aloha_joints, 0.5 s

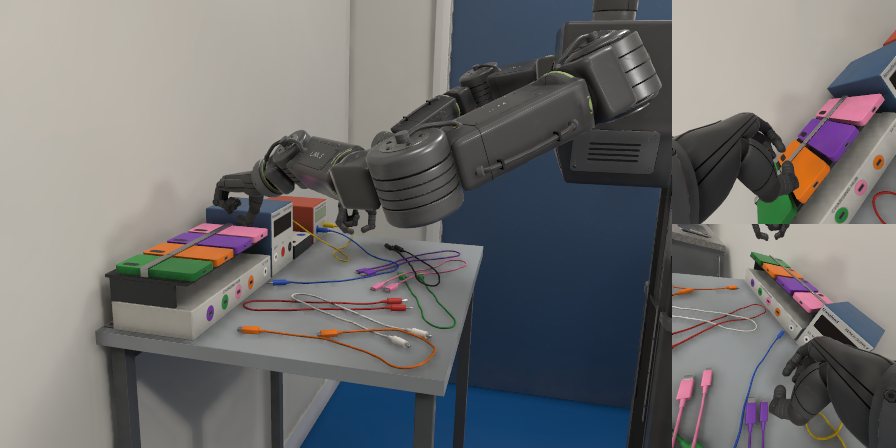R joints 83 55 -111 106 70 -30 37, 494 -160 908, -17 19 -97, 88 47 -6, 6, tips 14 25 91, 15 53 92, 5 36 62, -8 34 56, -18 33 50. L joints 61 43 -73 96 23 -40 54, 645 127 996, 40 -14 -91, -86 29 -42, 6, tips 14 -26 90, 15 -52 91, 5 -36 62, -8 -34 56, -18 -33 50. Torso joints 784. Base. Camera 178 1122 1255, 26 -93 -24, -96 -27 1
[1.064, 0.750, -1.275, 1.684, 0.402, -0.706, 0.950, 0.08, 0.014, -0.026, 0.090, 0.015, -0.052, 0.091, 0.005, -0.036, 0.062, -0.008, -0.034, 0.056, -0.018, -0.033, 0.050, 1.450, 0.964, -1.944, 1.852, 1.223, -0.515, 0.640, 0.08, 0.014, 0.025, 0.091, 0.015, 0.053, 0.092, 0.005, 0.036, 0.062, -0.008, 0.034, 0.056, -0.018, 0.033, 0.050, 0.784, 0.000, 0.000, 0.000]

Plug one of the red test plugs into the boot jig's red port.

[1.064, 0.750, -1.275, 1.684, 0.403, -0.706, 0.949, 0.08, 0.014, -0.026, 0.090, 0.015, -0.052, 0.091, 0.005, -0.036, 0.063, -0.008, -0.035, 0.056, -0.017, -0.033, 0.051, 1.351, 0.785, -1.833, 1.699, 1.877, -0.641, -0.386, 0.08, 0.015, 0.025, 0.091, 0.015, 0.053, 0.091, 0.005, 0.036, 0.062, -0.008, 0.034, 0.056, -0.018, 0.033, 0.049, 0.784, 0.000, 0.000, 0.000]
